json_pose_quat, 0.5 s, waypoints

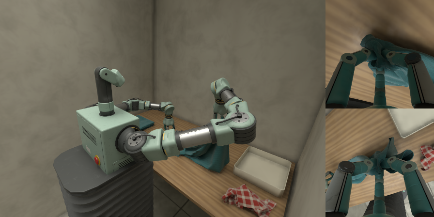R 565 -316 1155, 43 0 -90, -78 -50 -37, 3, tips 0 -11 144, 8 3 143, -8 4 143. L 603 130 874, 5 0 -100, 86 -51 4, 4, tips 0 12 144, 9 -6 142, -8 -4 143. Base. Camera -254 -624 1531, 67 65 -36, 70 -71 2
{"right": {"position": [0.565, -0.316, 1.155], "rotation": [0.109, -0.845, 0.489, -0.189], "gripper": 0.003, "thumb": [0.000, -0.011, 0.144], "index": [0.008, 0.003, 0.143], "middle": [-0.008, 0.004, 0.143]}, "left": {"position": [0.603, 0.130, 0.874], "rotation": [0.013, 0.867, 0.497, 0.021], "gripper": 0.004, "thumb": [0.000, 0.012, 0.144], "index": [0.009, -0.006, 0.142], "middle": [-0.008, -0.004, 0.143]}, "base": [0.000, 0.000, 0.000]}

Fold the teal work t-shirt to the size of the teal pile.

{"right": {"position": [0.555, -0.316, 1.165], "rotation": [0.103, -0.847, 0.491, -0.177], "gripper": 0.015, "thumb": [0.000, 0.008, 0.131], "index": [-0.017, -0.009, 0.123], "middle": [0.017, -0.009, 0.123]}, "left": {"position": [0.590, 0.166, 0.955], "rotation": [0.030, 0.866, 0.496, 0.053], "gripper": 0.014, "thumb": [0.000, -0.008, 0.132], "index": [-0.016, 0.009, 0.124], "middle": [0.017, 0.009, 0.123]}}
